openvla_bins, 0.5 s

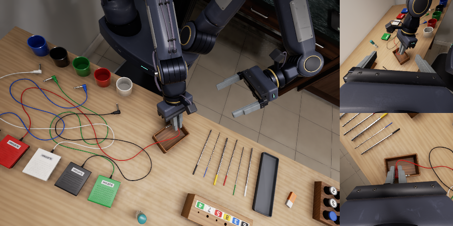R 26 44 671, 9 72 69, -80 46 -38, 9. L 174 -42 567, -89 42 18, -21 -72 66, 110. Camera 704, 23 -34 -91

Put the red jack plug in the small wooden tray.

131 134 134 127 131 132 0 128 128 128 128 128 128 255
